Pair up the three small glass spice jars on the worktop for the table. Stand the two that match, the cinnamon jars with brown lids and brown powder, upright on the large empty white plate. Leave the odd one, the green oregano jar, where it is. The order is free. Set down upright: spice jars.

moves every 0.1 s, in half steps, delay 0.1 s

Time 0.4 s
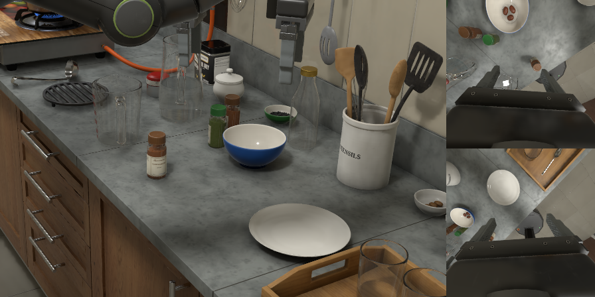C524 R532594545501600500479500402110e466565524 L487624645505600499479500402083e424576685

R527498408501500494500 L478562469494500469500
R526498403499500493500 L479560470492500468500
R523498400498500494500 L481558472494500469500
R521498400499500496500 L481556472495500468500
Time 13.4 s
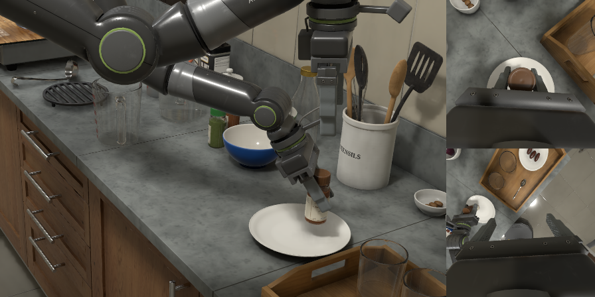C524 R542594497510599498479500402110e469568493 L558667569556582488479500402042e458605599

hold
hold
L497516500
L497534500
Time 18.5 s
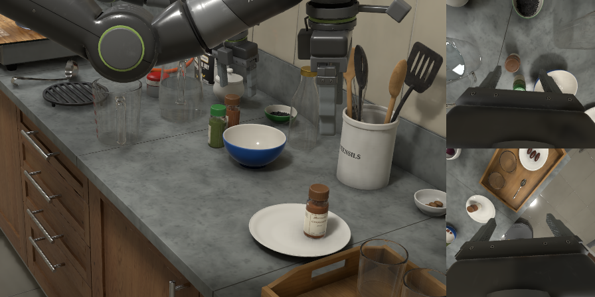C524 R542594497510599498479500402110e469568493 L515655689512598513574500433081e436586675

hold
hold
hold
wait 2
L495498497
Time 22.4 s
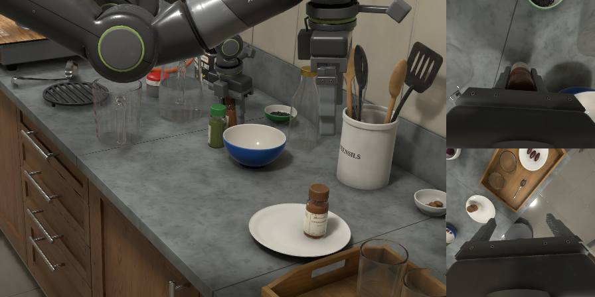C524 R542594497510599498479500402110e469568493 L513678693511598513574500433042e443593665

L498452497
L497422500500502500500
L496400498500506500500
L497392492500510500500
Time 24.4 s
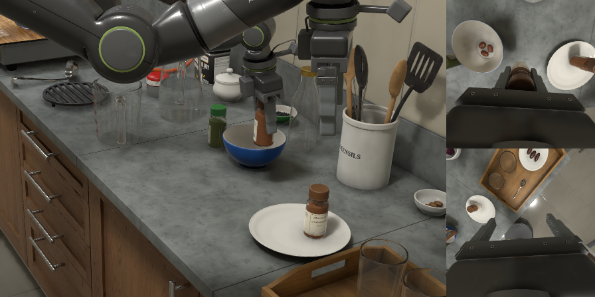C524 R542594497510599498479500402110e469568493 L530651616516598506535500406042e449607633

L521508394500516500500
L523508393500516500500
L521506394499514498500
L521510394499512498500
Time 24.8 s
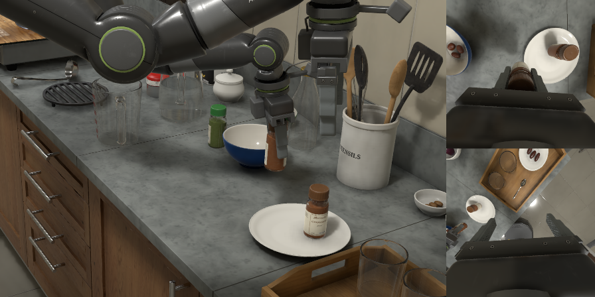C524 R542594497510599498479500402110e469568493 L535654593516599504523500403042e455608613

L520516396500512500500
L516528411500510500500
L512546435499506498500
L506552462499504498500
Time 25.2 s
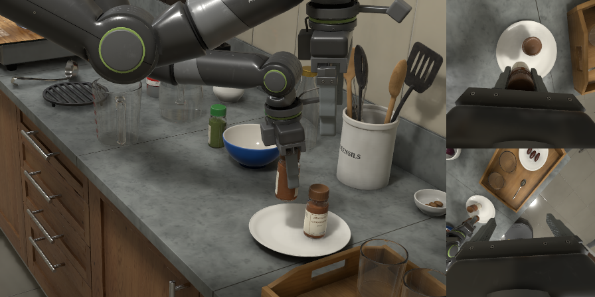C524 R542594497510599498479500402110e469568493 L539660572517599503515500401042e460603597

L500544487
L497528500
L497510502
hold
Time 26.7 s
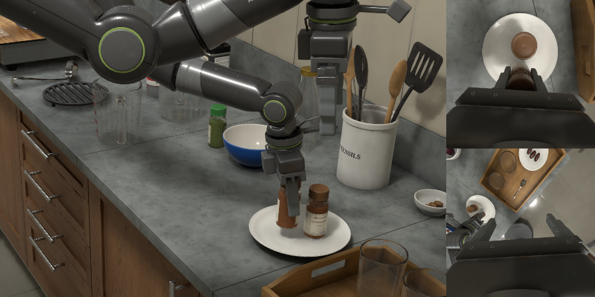C524 R542594497510599498479500402110e469568493 L540672569517599502514500401042e463601593

L496522501
L496516501
L497508500
hold
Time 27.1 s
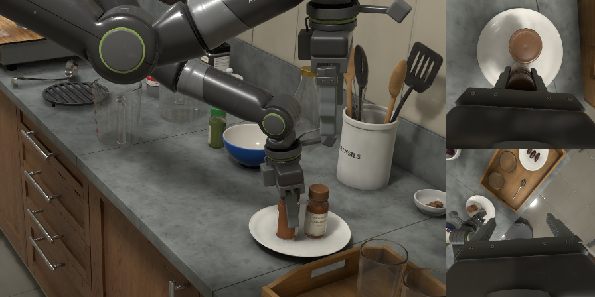C524 R542594497510599498479500402110e469568493 L540677569517599502514500401042e465599593

hold
L496502501500500500500
hold
L497496500
hold
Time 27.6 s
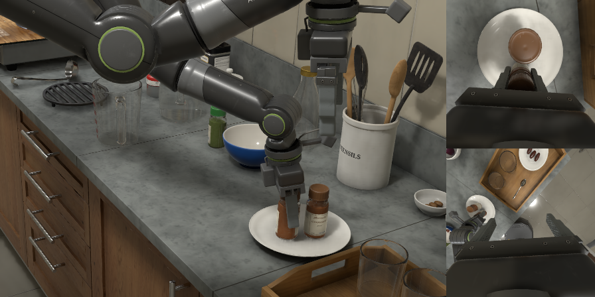C524 R542594497510599498479500402110e469568493 L540677569517599502514500401042e465599592

hold
hold
L496498501500500500540
L496498501500500500540
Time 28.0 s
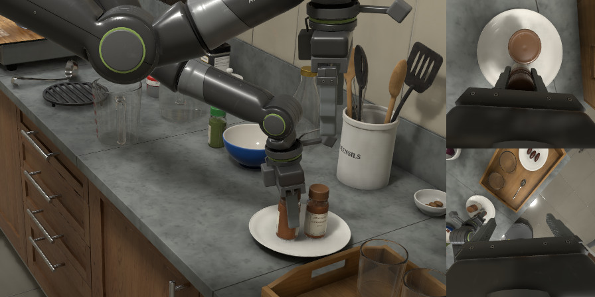C524 R542594497510599498479500402110e469568493 L540677568517598502514500401042e465599592

L496498501500500500540
L496498501500500500540
L496498501500500500540
L496496501500500500540
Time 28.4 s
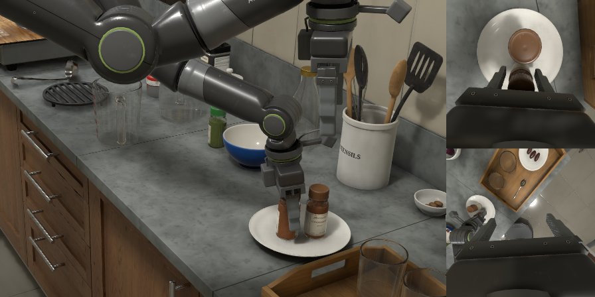C524 R542594497510599498479500402110e469568493 L540677569517599502514500401069e465599592

L496496501500500500534
hold
hold
hold
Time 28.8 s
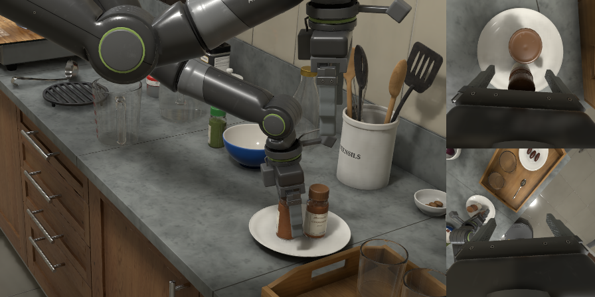C524 R542594497510599498479500402110e469568493 L540677569517599502514500401110e465599592

L497494500
L497476500
L494454499
L491432502
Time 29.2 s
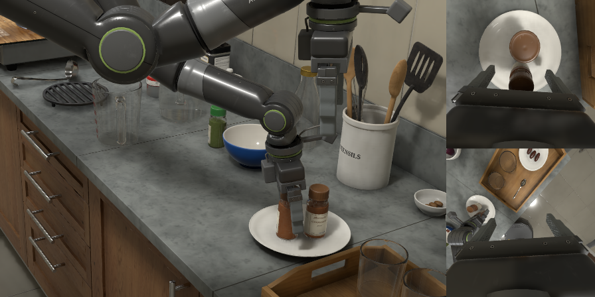C524 R542594497510599498479500402110e469568493 L540673569517599502514500401110e465600593

L487416503
L479410506
L471412508
L463426511
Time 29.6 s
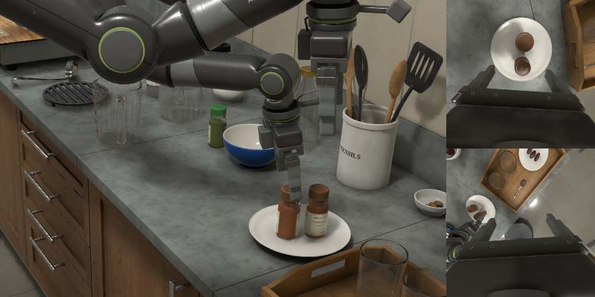C524 R542594497510600498479500402110e469568493 L537655570517598502514500401110e459603594

L459442512
L463460511
L471474508
L481486505
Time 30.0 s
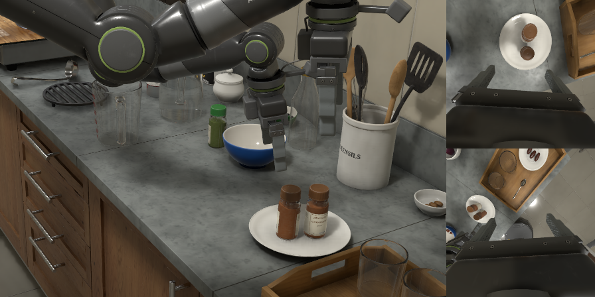C524 R542594497510599498479500402110e469568493 L530644572517598502514500401110e453607595

hold
hold
hold
hold
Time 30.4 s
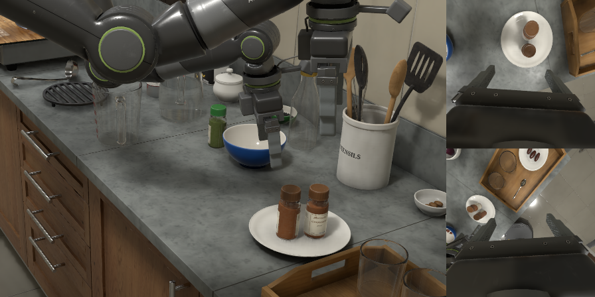C524 R542594497510599498479500402110e469568493 L528643573517599502514500401110e451608595

hold
hold
hold
hold
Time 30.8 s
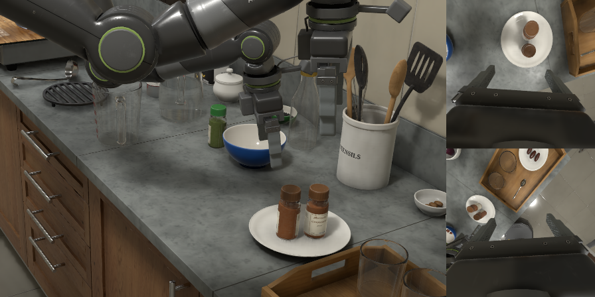C524 R542594497510599498479500402110e469568493 L528643573517599502514500401110e451608595

hold
hold
hold
hold
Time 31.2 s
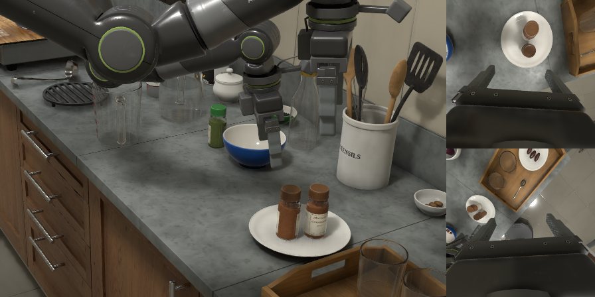C524 R542594497510599498479500402110e469568493 L528643573517599502514500401110e451608595

done
